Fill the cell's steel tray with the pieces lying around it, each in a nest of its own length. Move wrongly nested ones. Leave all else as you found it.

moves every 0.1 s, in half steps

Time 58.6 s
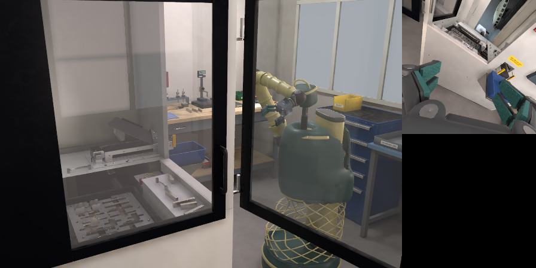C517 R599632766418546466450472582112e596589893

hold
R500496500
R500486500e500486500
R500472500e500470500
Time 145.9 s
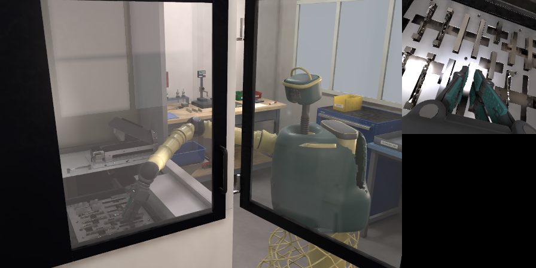C517 R416714632458588478454500589014e493640750

R496510501
hold
hold
hold
hold
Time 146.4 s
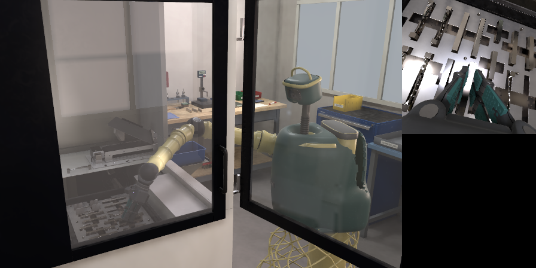C517 R416715632458588478454500589014e493641750

R500502500
R502504500500498498500
R502508500
R500508500500500500500
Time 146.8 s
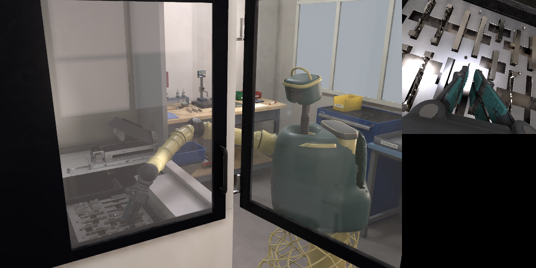C517 R416717632459588477453501588014e493641750

R500510500
R502508500
R502510500
R500510500
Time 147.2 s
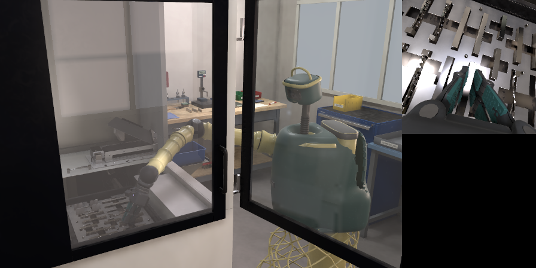C517 R416719632458588478454501589014e493642750

R500510500
R502508500500500500513
R502504500
hold
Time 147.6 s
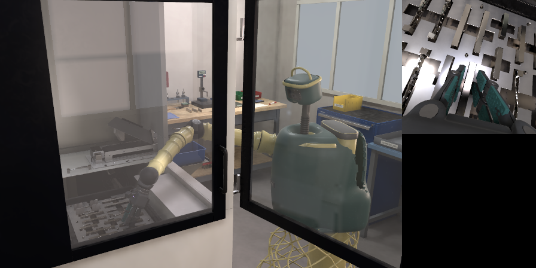C517 R416720632458588478454501589027e493643749

hold
hold
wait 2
R500486500
R500468500
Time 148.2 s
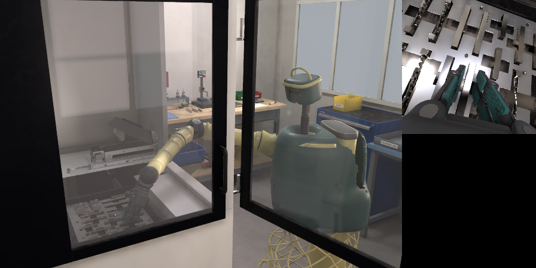C517 R416719632458588478454501589027e493643749

R498448500
R492438499502500502506
R473434499507500503500
R455432498509500505500
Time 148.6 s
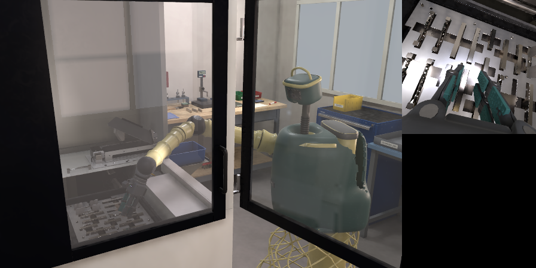C517 R411705632457588480453497588033e494637748

R440428496511502506500
R434428495512502508500
R432430496514500508500
R430430496514500508500
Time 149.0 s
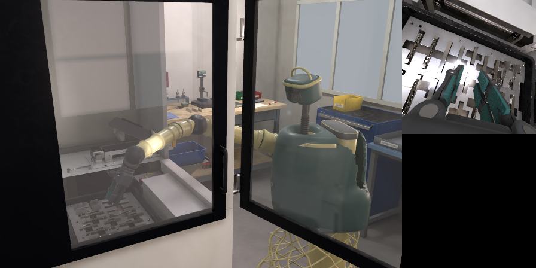C517 R397690631453588488454487588033e495633736

R434434495512500510500
R442442496510502510500
R455454498509502506500
R463464498507500505500
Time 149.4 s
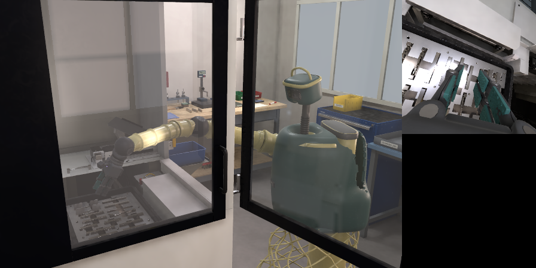C517 R385679631450586495455479587033e497632722

R473474499505500505500
R482482499505502505500
R491490497
R498496498500500502500
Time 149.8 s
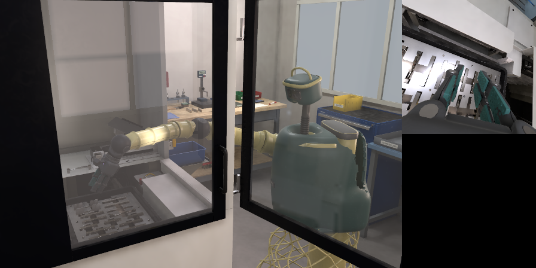C517 R382675630448585497456476587033e499632716

hold
hold
hold
R500500498
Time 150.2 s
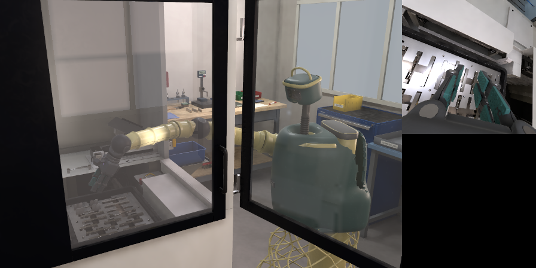C517 R382675630447585497456476586033e498632716

Re505488493
Re510472488
Re516462485
Re517464483
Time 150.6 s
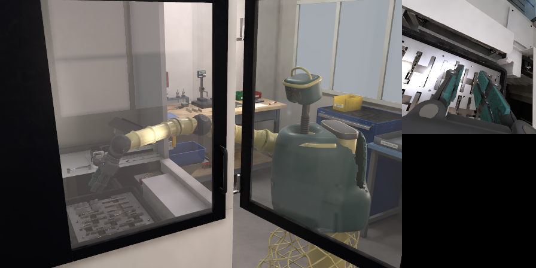C517 R382675630447585497456476587033e500627714

Re517466481
Re519468478
Re518470476
Re518474475
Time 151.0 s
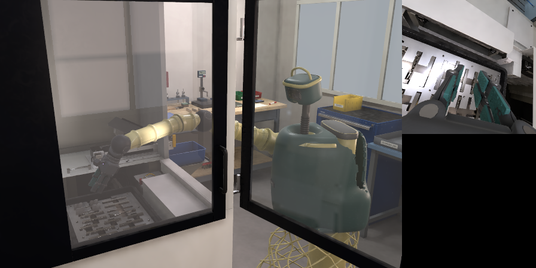C517 R382676630447585497456476587033e504620710

R500498500e520474474
Re519478472
Re519478472
Re519480470
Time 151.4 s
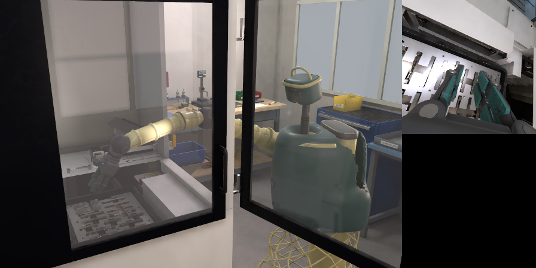C517 R382676630447585496456476587033e509615704

Re519484472
hold
hold
hold
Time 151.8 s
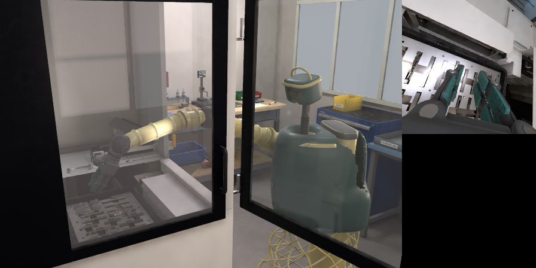C517 R382675630447585497456476587033e511613700

hold
hold
B500500499
B504500490
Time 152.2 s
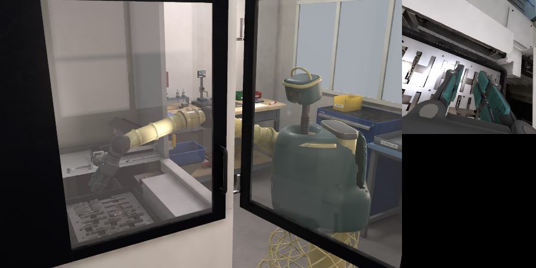C517 R382675631447585497456476587033e511613701

B511500474
R495502507 B518499458
R495504509 B523499445
R499500508 B525499440
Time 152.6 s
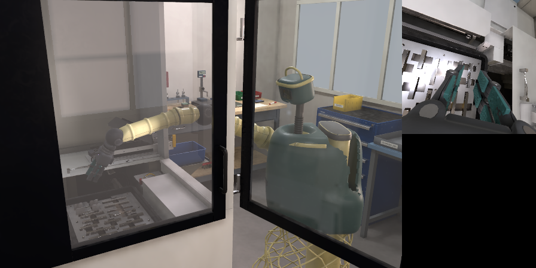C517 R367676668447585504469476592033e506613716

B526499438
B524499443
B519499453
B513499469
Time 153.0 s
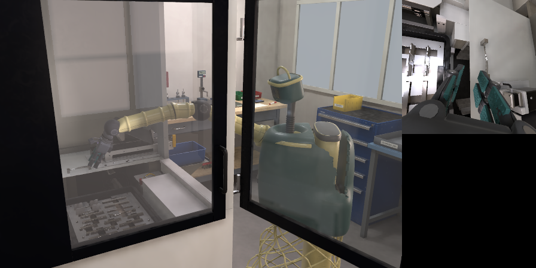C517 R358676708449585511482476595033e502613739

R503496493
R502496487
hold
hold
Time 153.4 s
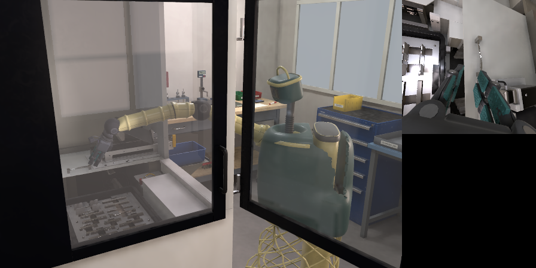C517 R358675713449585513484476596033e502613741

hold
R500500500
hold
hold
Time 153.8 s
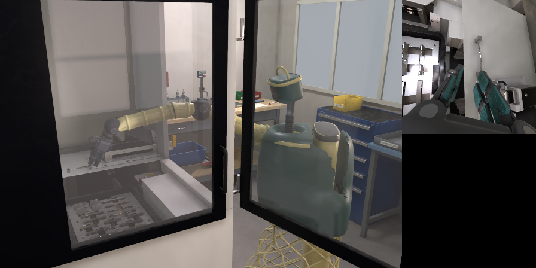C517 R358675713449585513484476596033e502613741

hold
R493498505500494500500
R484494513500486500500e488520526
R476494523500478500500e483532542
